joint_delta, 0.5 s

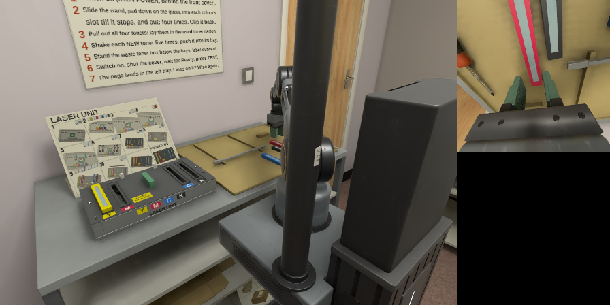R joints 39 55 60 0 65 142, 522 -380 62, 0 0 -100, 2 100 0, 33. Torso joints 496. Base. Camera -308 491 495, 75 -52 -40, -59 -81 -4

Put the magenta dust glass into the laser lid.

R501509504502487498500 B500500500
